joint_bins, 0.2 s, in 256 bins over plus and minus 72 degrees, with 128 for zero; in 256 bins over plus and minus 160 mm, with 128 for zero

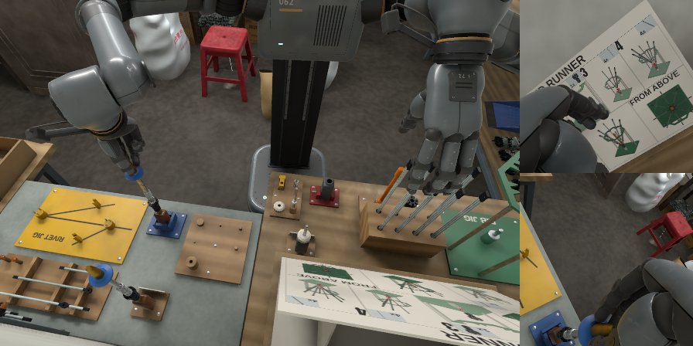R joints 75 79 -66 95 103 -113 -169, 544 -382 294, 25 11 -96, -89 -37 -27, 15, tips 17 30 124, 25 62 125, 6 61 125, -13 40 66. L joints 69 60 -39 115 64 -97 60, 589 142 429, 0 0 -100, -100 0 0, 96, tips 17 13 122, 29 -106 123, 6 -107 125, -18 -107 121. Torso joints 638. Base. Camera 887 -69 778, -58 -6 -82, -8 100 -1

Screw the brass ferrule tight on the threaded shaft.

128 128 128 128 128 128 128 0 128 132 128 128 125 128 128 125 128 128 128 128 128 128 128 128 128 128 128 255 128 128 128 128 128 128 128 128 128 128 128 128 128 128 128 128
